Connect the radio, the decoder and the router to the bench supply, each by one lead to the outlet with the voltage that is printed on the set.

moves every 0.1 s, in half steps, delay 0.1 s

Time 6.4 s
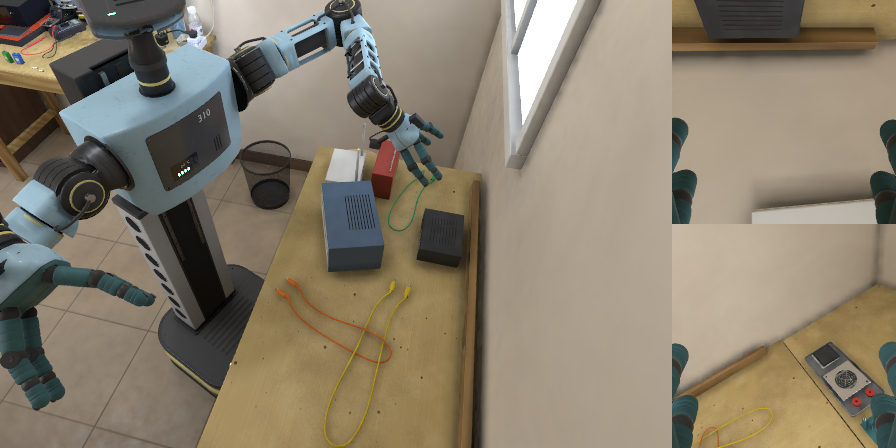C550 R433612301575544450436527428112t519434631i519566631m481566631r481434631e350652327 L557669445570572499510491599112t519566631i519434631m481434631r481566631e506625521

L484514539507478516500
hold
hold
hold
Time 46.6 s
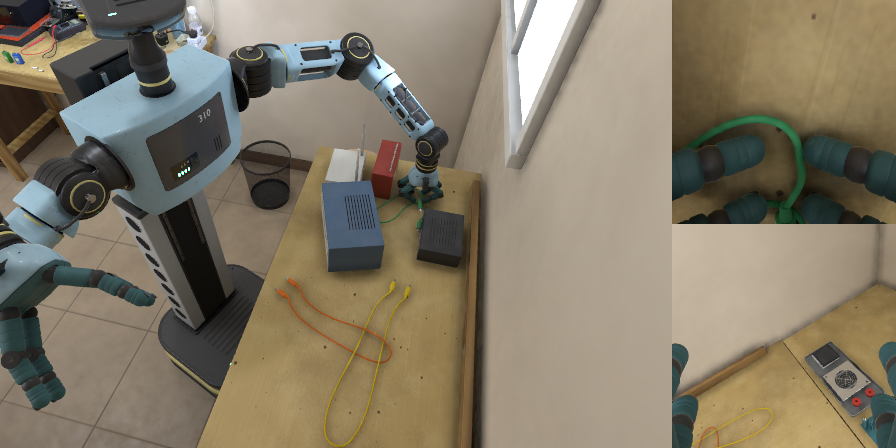C550 R433612301575544450436527428112t519434631i519566631m481566631r481434631e350652327 L566738474500600500600500497018t519517609i519483609m481483609r481518609e512645513

hold
Lt500495500i500505500m500505500r500495500
hold
L499498502t500495500i500505500m500505500r500495500
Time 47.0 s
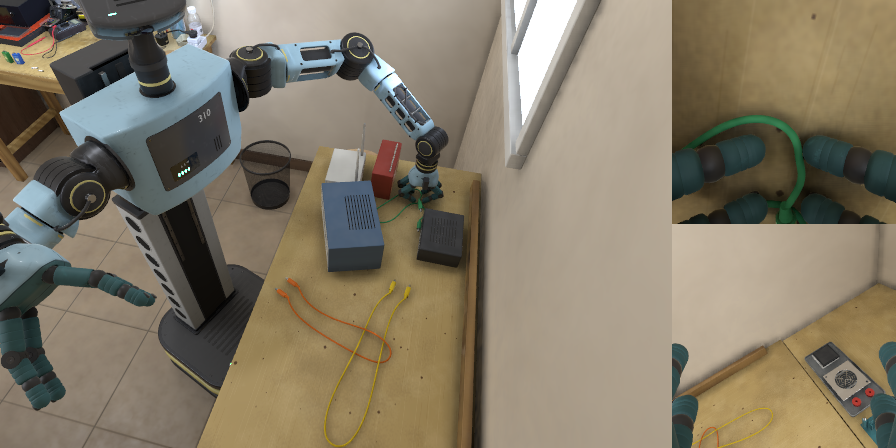C550 R433612301575544450436527428112t519434631i519566631m481566631r481434631e350652327 L566738474500600500600500497012t519514609i519486609m481486609r481514609e512645513

Lt500495500i500505500m500505500r500495500
Lt500495500i500505500m500505500r500495500
Lt500495500i500505500m500505500r500495500
Lt500495500i500505500m500500499r500501500
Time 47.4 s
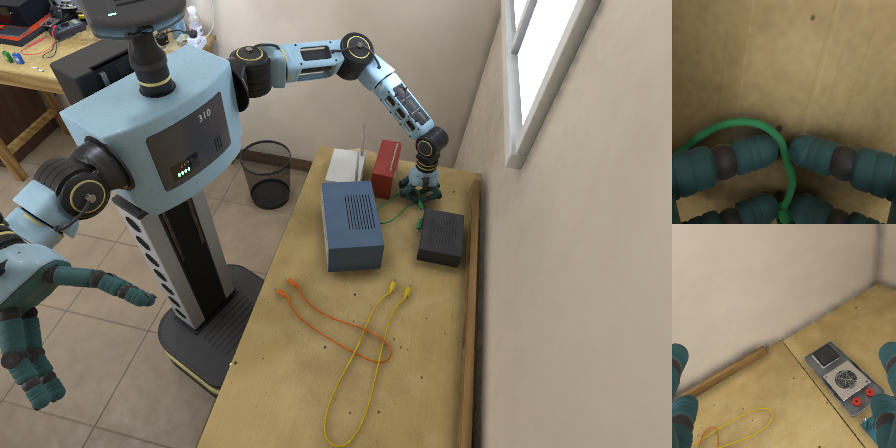C550 R433612301575544450436527428112t519434631i519566631m481566631r481434631e350652327 L566738474500600500600500497002t519508609i519491610m481490610r481510610e512645513

Lt500495499i500505499m500500499r500501499
Lt500498498i500503498m500503498r500497498
Lt500497496i500505495m500506497r500494497
Lt500495495i500508493m500508495r500492495
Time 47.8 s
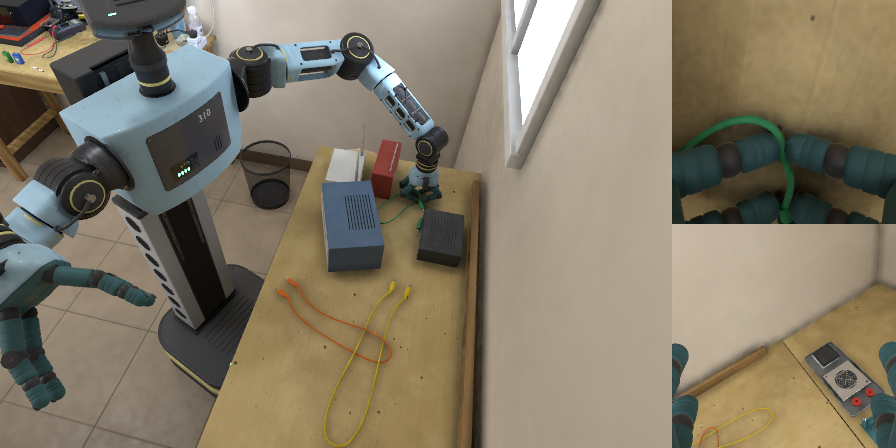C550 R433612301575544450436527428112t519434631i519566631m481566631r481434631e350652327 L566738474500600500600500497001t519508610i519491611m481490609r481510609e512645513

Li500508494m500508495r500492495
L497496501t500496497i500506496m500506496r500494496
L497492501m500505497r500495497
L497480501t500497498i500505497r500495498
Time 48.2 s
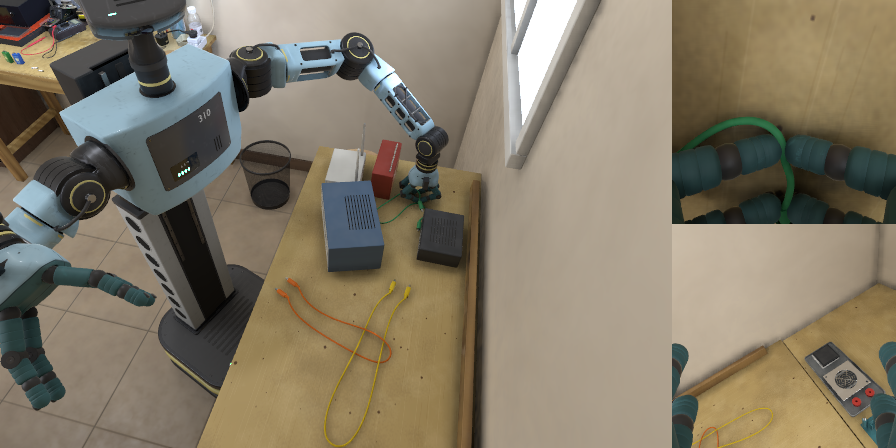C550 R433612301575544450436527428112t519434631i519566631m481566631r481434631e350652327 L566738474500600500600500497001t519508609i519491609m481491609r481509609e512645513

L499464502i500504497m500504498r500496498
L500460500i500504498
L500470500
Lm500504498
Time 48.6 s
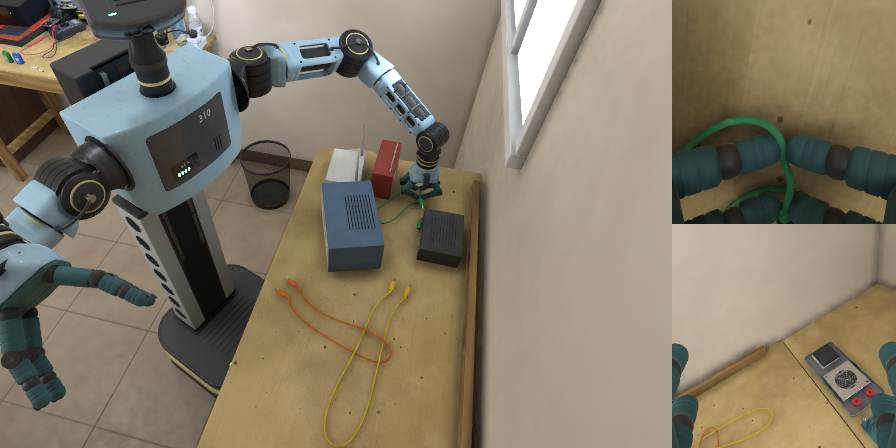C550 R433612301575544450436527428112t519434631i519566631m481566631r481434631e350652327 L566733474500600500600500497001t519508610i519491610m481491610r481509610e511643515

Lr500496498
hold
L497498501r500497498
Li500503498
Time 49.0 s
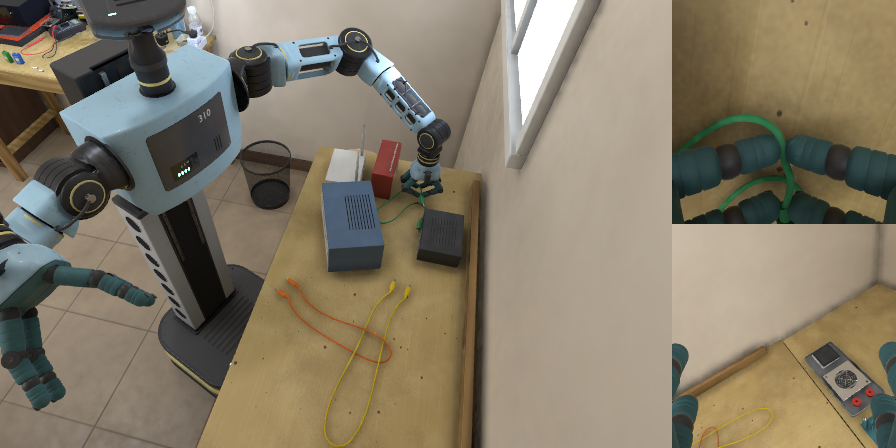C550 R433612301575544450436527428112t519434631i519566631m481566631r481434631e350652327 L566732474500600500600500497001t519508610i519491610m481491610r481510610e511643515

hold
Lt500498499m500503498
L498496499
L497476492500498496500
L494452483497494490500
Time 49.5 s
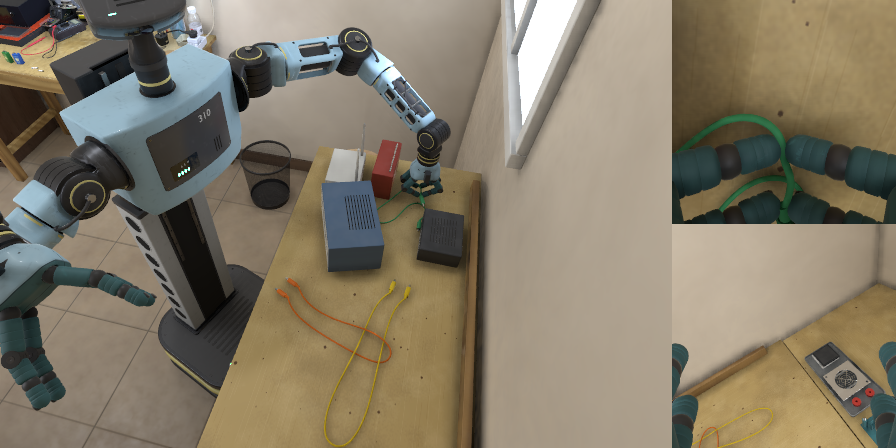C550 R433612301575544450436527428112t519434631i519566631m481566631r481434631e350652327 L566731474500600500600500497001t519508610i519491610m481491610r481510610e511643515

L490416470496492483500
L488390461494490478500
L483372450493488475500
L480366442491486475500
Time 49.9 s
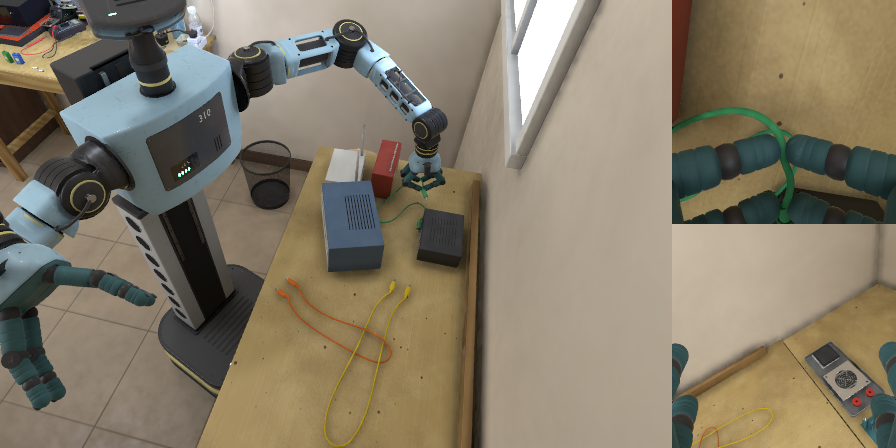C550 R433612301575544450436527428112t519434631i519566631m481566631r481434631e350652327 L564716468511599497599489502001t519508610i519491610m481491610r481510610e507639522

L474366431488484476500e484476519
L467368422485484479500e493474508
L458374412483486484500e501472496
L452382405481486488500
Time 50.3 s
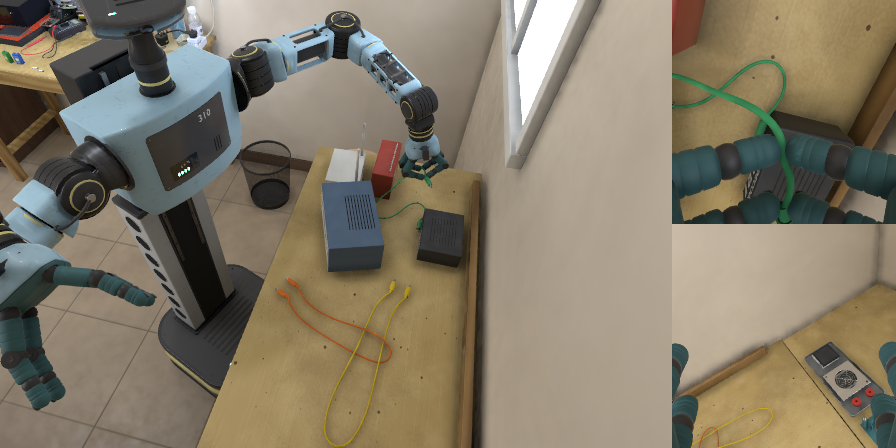C550 R433612301575544450436527428112t519434631i519566631m481566631r481434631e350652327 L560695456525597492596476512001t519508610i519491610m481491610r481510610e505635524

L448388399480486492500
L445392396477486493500
L441394394476486495500
L442396393476486495500
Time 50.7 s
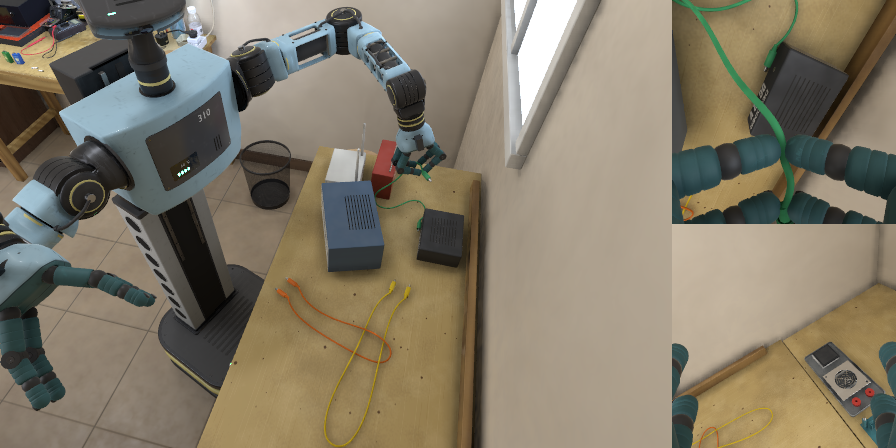C550 R433612300575544450436527428112t519434631i519566631m481566631r481434631e350652327 L551675437531593481593474525001t519508610i519491610m481491610r481510610e508631520

L440398392475488497500e523456447
L440398392475488497500e522450440
L438402391475486498500e520448435
L437406389474486500500e518450429
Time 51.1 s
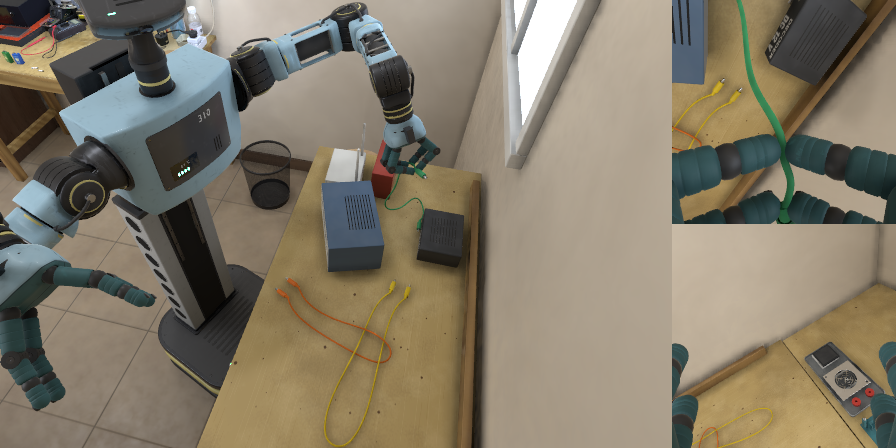C550 R433612300575544450436527428112t519434631i519566631m481566631r481434631e350652327 L543661421534590473591475534001t519508610i519491610m481491610r481510610e511623510

L437412389473486502500e514450422
L436418390473488504500e509454424
L439430400474488505500
L440440407475490507500
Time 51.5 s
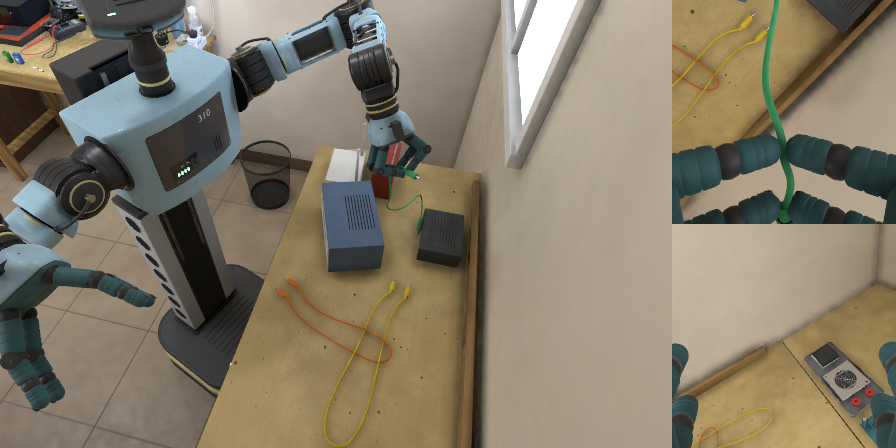C550 R433612300575544450436527428112t519434631i519566631m481566631r481434631e350652327 L533647403536586463588482544001t519508610i519491610m481491610r481510610e513615498

L444448413475490507500
L446450414475490507500
L445454416477490510500
L445458416477490510500e492472434
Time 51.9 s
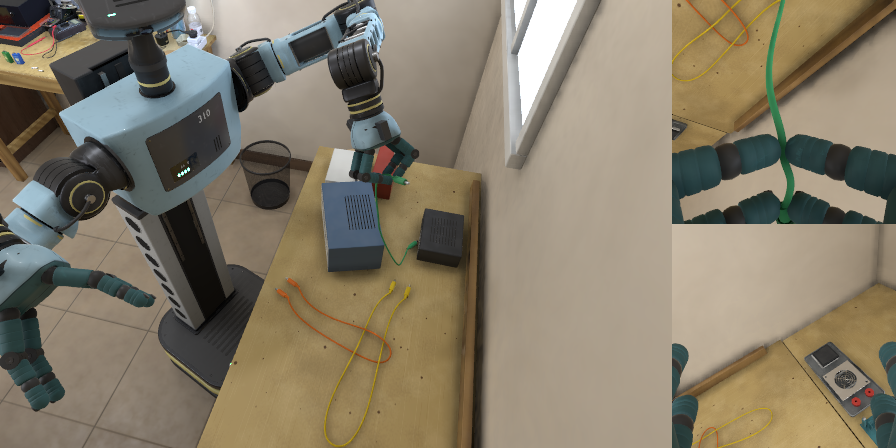C550 R433612300575544450436527428112t519434631i519566631m481566631r481434631e350652327 L524639388535582455586492551001t519508610i519491610m481491610r481510610e513611487

L444460415476490512500e487472435
L445460416476490512500
L452464427480492511500
L461472441483494510500
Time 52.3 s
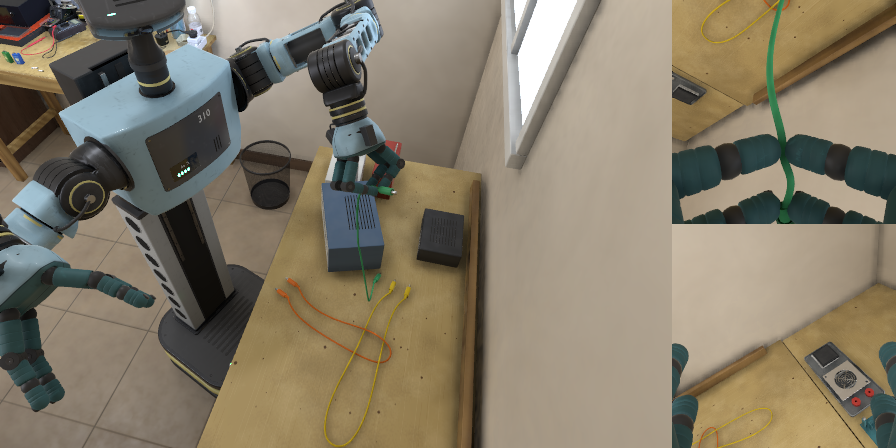C550 R433612300575544450436527428112t519434631i519566631m481566631r481434631e350652327 L514632372532578447583505556001t519508610i519491610m481491610r481510610e511607476

L476482464
hold
hold
hold
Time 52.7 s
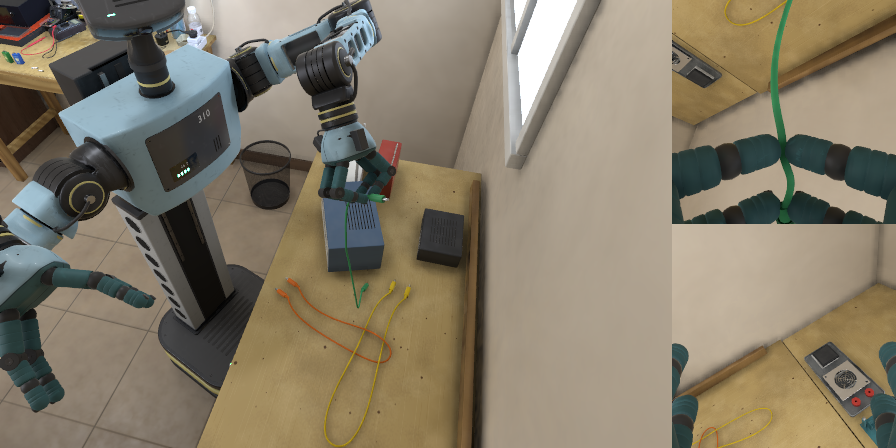C550 R433612300575544450436527428112t519434631i519566631m481566631r481434631e350652327 L512630369531577444582509557001t519508610i519491610m481491610r481510610e510606472

L499500504498500499500
hold
hold
L500498504
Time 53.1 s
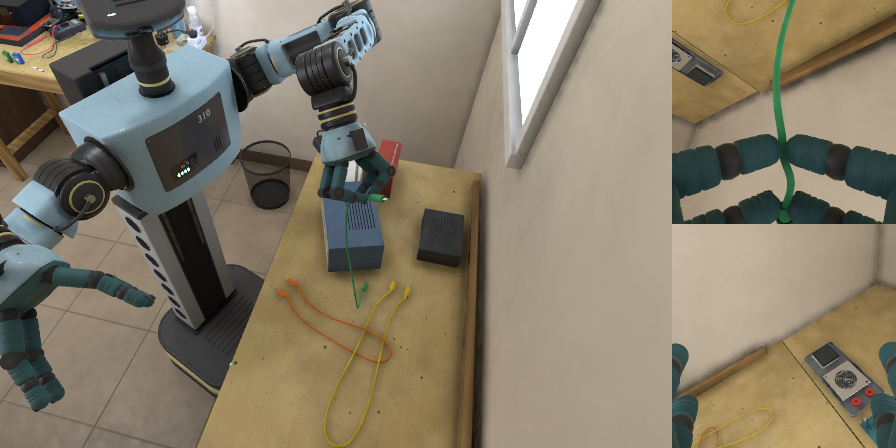C550 R433612300575544450436527428112t519434631i519566631m481566631r481434631e350652327 L512630368531577444582509557001t519508610i519491610m481491610r481510610e510606472

hold
hold
L501498507
L501498507
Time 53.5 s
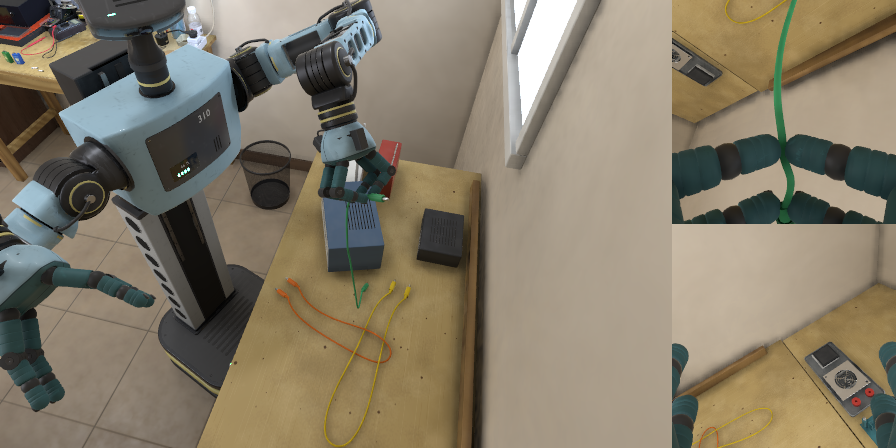C550 R433612300575544450436527428112t519434631i519566631m481566631r481434631e350652327 L512630369531577444582509557001t519508610i519491610m481491610r481510610e510606473

hold
hold
hold
hold
B492497508
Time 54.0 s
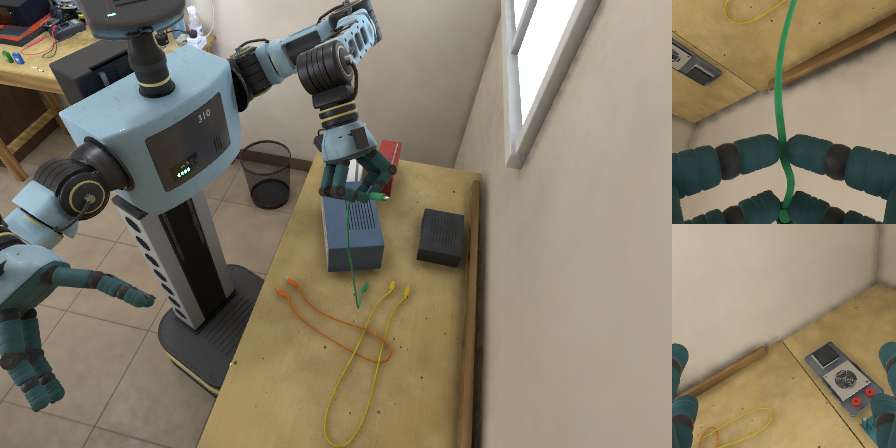C550 R433612300575544450436527428112t519434631i519566631m481566631r481434631e350652327 L512630369531577444582509557001t519508610i519491610m481491610r481510610e510606473

B478493523
B465488537
B460486541
B465488534
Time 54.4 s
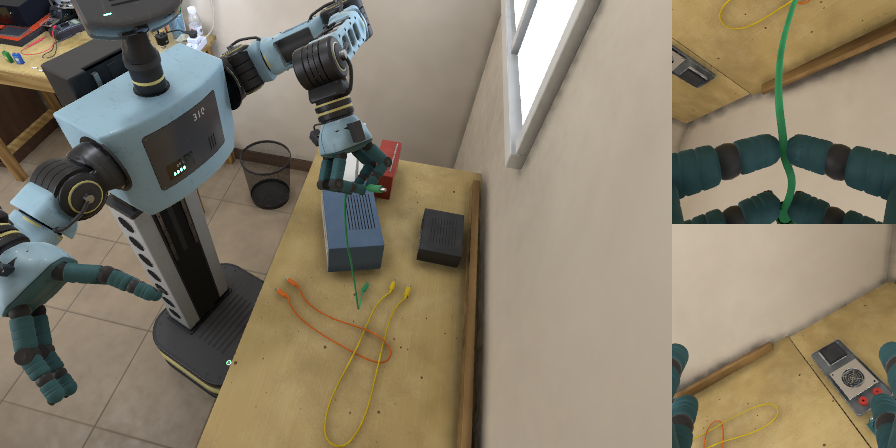C550 R434612306578544456442527424112t519434631i519566631m481566631r481434631e348652326 L508630380535577446577509563001t519508610i519491610m481491610r481510610e495606486

B479494520
hold
hold
hold
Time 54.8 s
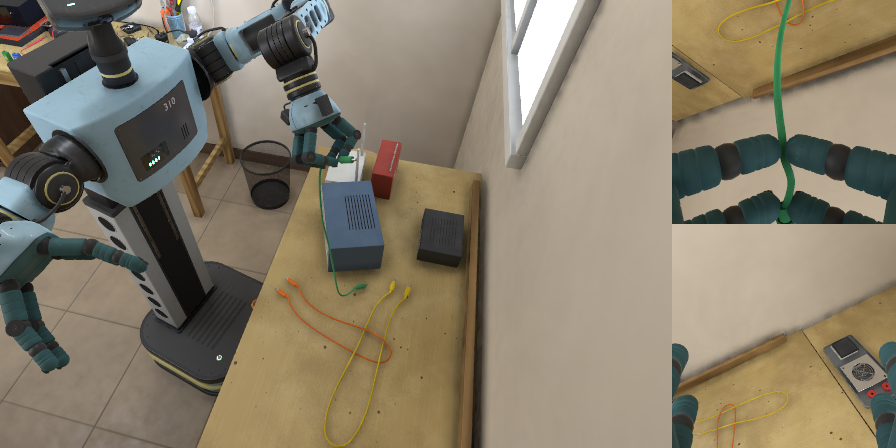C550 R432612310581543460445527421112t519434631i519566631m481566631r481434631e347652326 L502630388538576448574509566001t519508610i519491610m481491610r481510610e489606490

hold
hold
hold
hold
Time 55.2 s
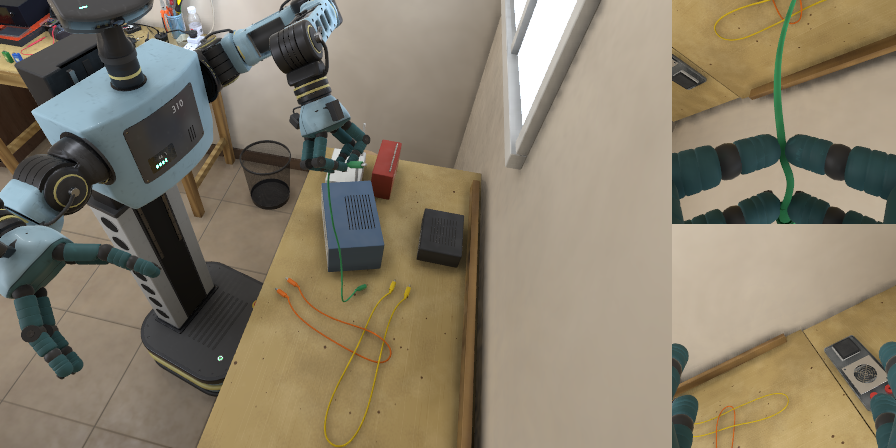C550 R432612310581543460445527421112t519434631i519566631m481566631r481434631e347652326 L503630388538577448574509566001t519508610i519491610m481491610r481510610e489606490

hold
hold
hold
hold
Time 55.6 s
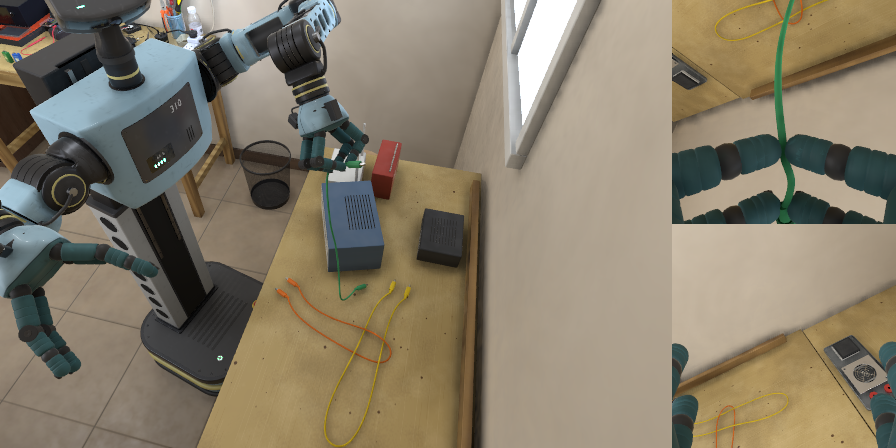C550 R433612309580544460445527421112t519434631i519566631m481566631r481434631e347652326 L504630387537577448574509566001t519508610i519491610m481491610r481510610e489606490

hold
hold
hold
hold
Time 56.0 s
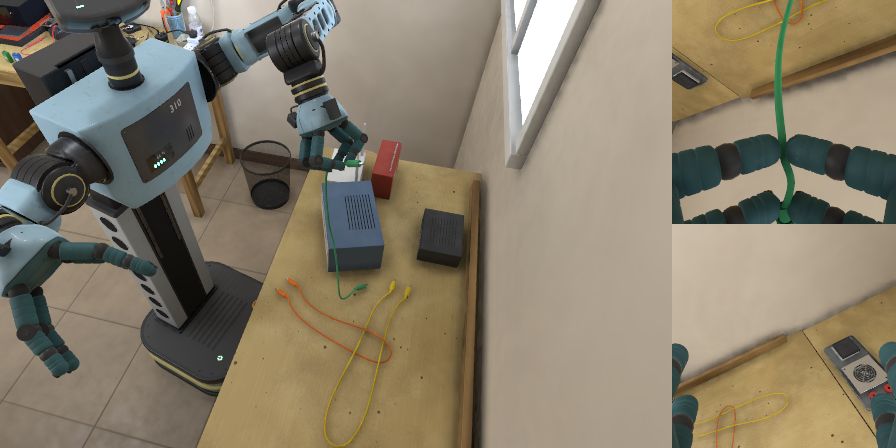C550 R433612310580544460445527421112t519434631i519566631m481566631r481434631e347652326 L503630388537577448574509566001t519508610i519491610m481491610r481510610e489606490

hold
hold
hold
hold
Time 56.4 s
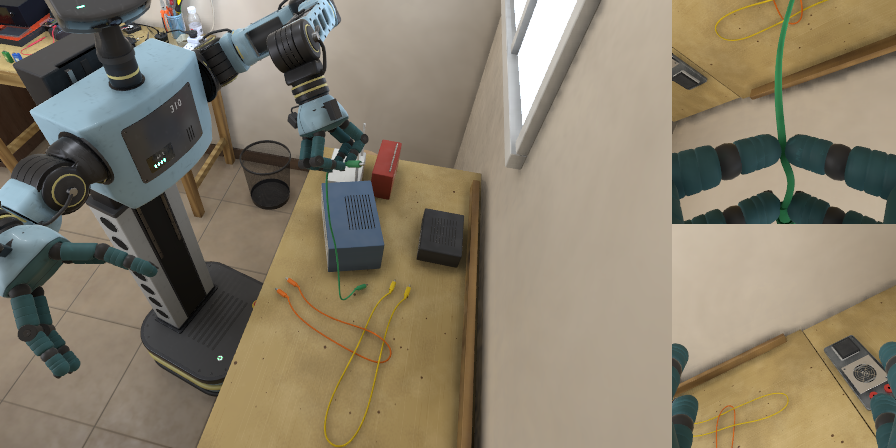C550 R433612310580544460445527421112t519434631i519566631m481566631r481434631e347652326 L503630387537577448574509566001t519508610i519491610m481491610r481510610e489606490

Rt500505500i500495500m500495500r500505500 L491520507499498502500
L483538510500496506500
Rt500505500e512506496 L483538510
Rt500504500i500496500m500496500r500504500e526514493 L488522508
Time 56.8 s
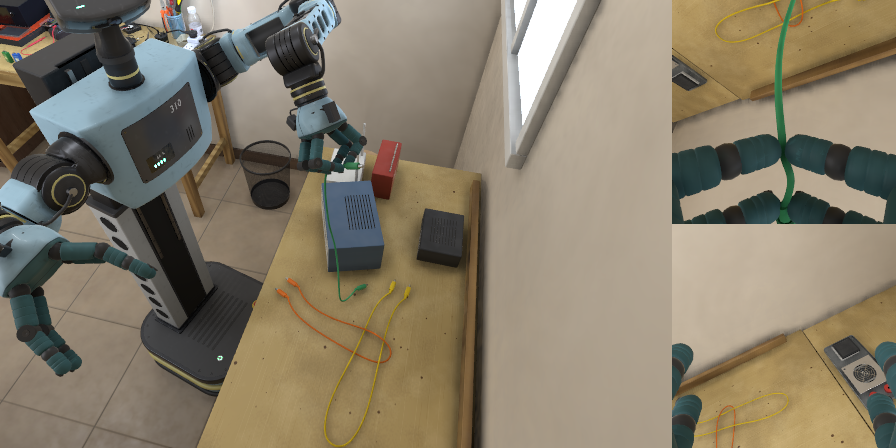C550 R433612310580544460445527421106t519439631i519561631m481561631r481439631e348652326 L502634388537577448573511567001t519508610i519491610m481491610r481510610e489608491

Rt500504500i500496500m500496500r500504500e538522491
Rt500504500i500496500m500496500r500504500e547524491
Rt500504500i500496500m500496500r500504500e558526491
R508504512499498504500t500504500i500496500m500496500r500504500e549520492 L491518507500498504500
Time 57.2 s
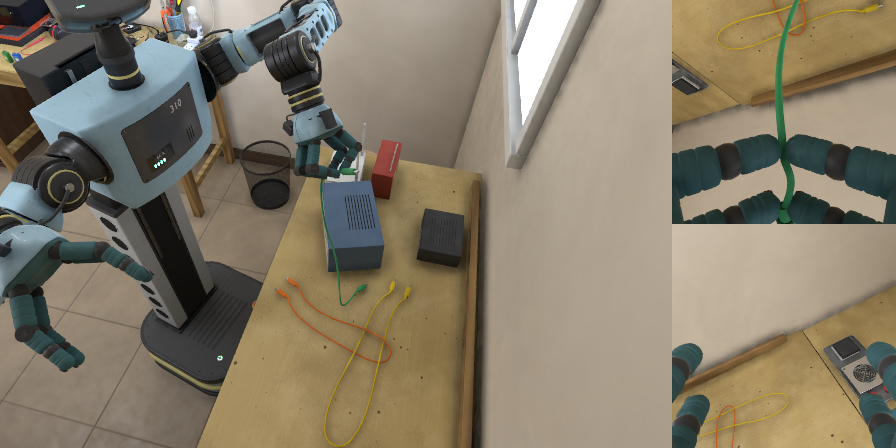C550 R433612309580544460445527421096t519445631i519556631m481556631r481444631e355656324 L501636388536578448573511568001t519508610i519491610m481491610r481510610e490608491

R524516525497494507500t500504500i500496500m500496500r500504500e533506494 L477554514499492508500
R547532545494488515500t500504500i500496500m500496500r500504500 L463588522499488513500
R571548565489480522500t500504500i500496500m500496500r500504500 L454608529500484517500
R586558580487474527500t500504500i500496500m500496500r500504500 L452612534501484520500e513530516
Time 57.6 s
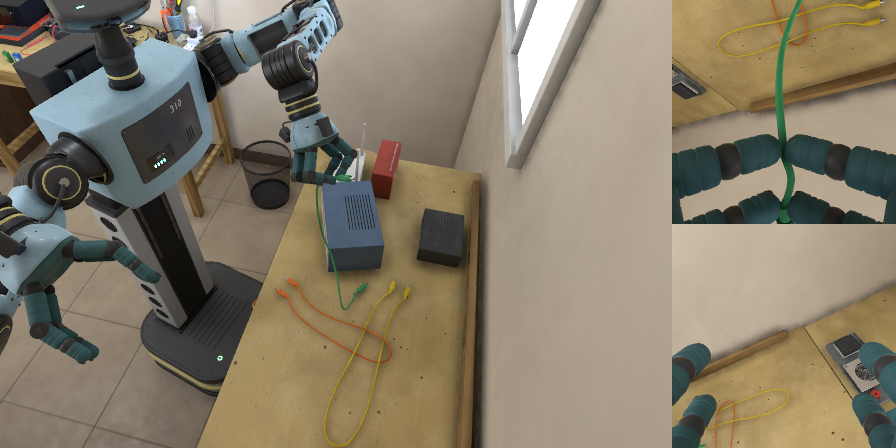C550 R438616313580547462447523418087t519449631i519552631m481552631r481448631e358655323 L497645390535579450569514571001t519508610i519491610m481491610r481510610e491611493

R594568587488470530500t500504500i500496500m500496500r500504500e482420491 L452610539501482520500
R594572587488470530500t500504500i500496500m500496500r500504500e529446486 L454606544501480520500
R597576591491468529500t500504500i500496500m500496500r500504500 L455606549500476522500
R603576597489464528500t500504500i500496500m500496500r500504500 L457608554500472522500
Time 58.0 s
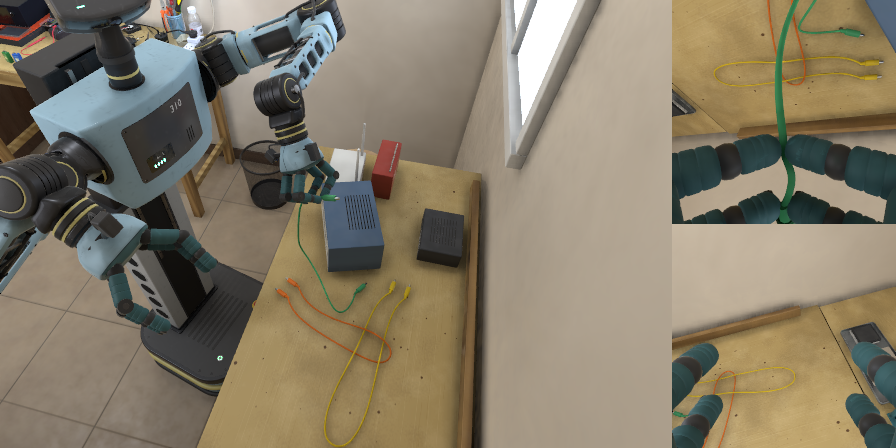C550 R454628328575559471459507409077t519454631i519547631m481547631r481453631e361646321 L489665397531583453558522578001t519508610i519491610m481491610r481510610e493616496

R609578604488460530500t500504500i500496500m500496500r500504500 L457610558501470524500
R607580610489458528500t500504500i500496500m500496500r500504500 L459608563503468525500
R604580613490456526500t500504500i500496500m500496500r500504500 L460608568503468525500
R596580614490456524500t500504500i500496500m500496500r500504500 L462606569506468524500e507542520
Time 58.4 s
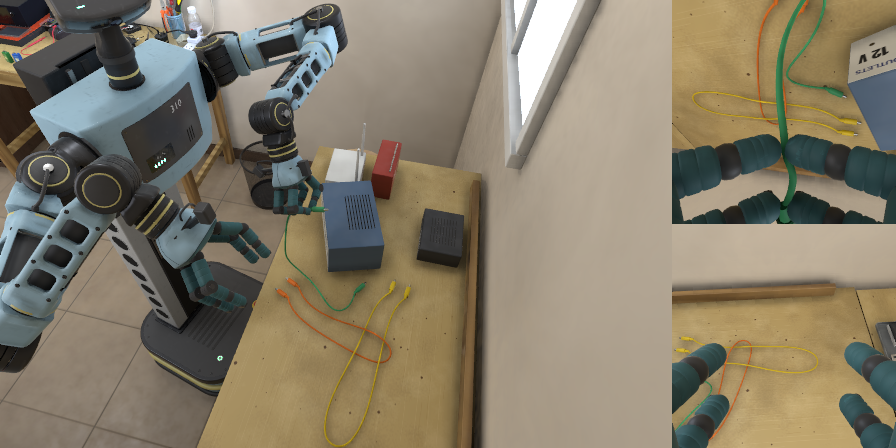C550 R470640342571568481476498403069t519459631i519544631m481544631r481456631e384651322 L483681405528586458542528586001t519508610i519491610m481491610r481510610e495623499

R593580617491456522500t500505500i500496500m500496500r500504500 L466604568508466523500
R588582619491454522500t500505500i500496500m500496500r500504500 L471602568510466523500
R585582622492454520500t500505500i500496500m500496500r500504500 L474602569512464524500
R579582624495452517500t500505500i500496500m500496500r500504500 L476602570513466522500
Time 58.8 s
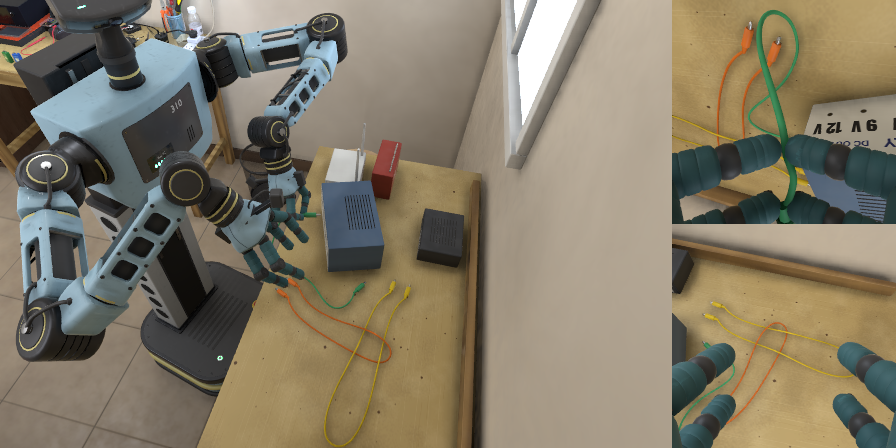C550 R487655363563578495505490401057t519465631i519539631m481539631r481461631e402655328 L478700417523592468519528594001t519508610i519491610m481491610r481510610e496631503

R573582629496452516500t500505500i500495500m500495500r500505500 L479602569516470519500
R568582631497450514500t500505500i500495500m500495500r500505500 L481600563520478515500
R563580633497450512500t500505500i500495500m500495500r500505500e576526569 L487594555525488508500e504534484
R560580636500450511500t500506500i500495500m500495500r500505500e571528576 L491588544528500505500
